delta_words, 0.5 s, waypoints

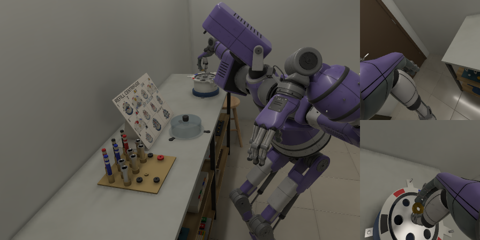R 121 551 1837, 0 100 -1, -62 0 78, 23, tips 14 27 124, 24 66 125, 6 65 125, -10 43 56. L 191 391 585, 0 100 0, 75 0 66, 96, tips 15 12 123, 21 -106 124, 4 -106 125, -13 -107 122. Base. Camera 731, -3 45 89, 100 7 0

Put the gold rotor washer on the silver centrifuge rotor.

R right 15 down 13 away 25 tipaway 0 close 15t501508498i500497499m500495498r500499501 L right 0 tipaway 0 B500500500
